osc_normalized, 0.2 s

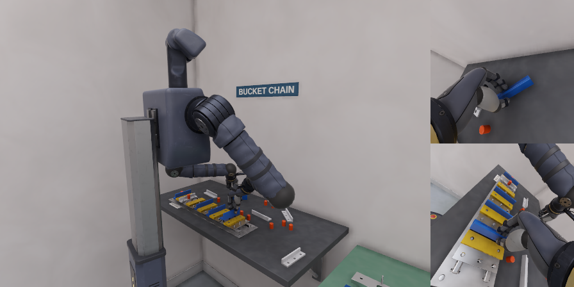R 340 59 70, -3 6 -100, -13 99 6, 0, tips 15 39 125, 25 53 126, 8 55 126, -10 43 56, -22 41 51. L 520 307 34, 3 3 -100, -64 -76 -5, 19, tips 15 -30 124, 23 -64 126, 6 -64 125, -10 -40 66, -22 -39 60. Base. Camera -323 -890 617, 50 85 -18, 86 -51 -2

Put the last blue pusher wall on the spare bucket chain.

[0.000, -0.001, -0.029, -0.003, 0.000, -0.008, 1.00, 0.000, 0.000, 0.000, 0.000, 0.000, 0.000, 0.000, 0.000, 0.000, 0.000, 0.000, 0.000, 0.000, 0.000, 0.000, 0.002, -0.003, -0.011, 0.000, 0.000, 0.000, 0.60, 0.000, 0.000, 0.000, 0.000, 0.000, 0.000, 0.000, 0.000, 0.000, 0.000, 0.000, 0.000, 0.000, 0.000, 0.000, 0.000, 0.000, 0.000]
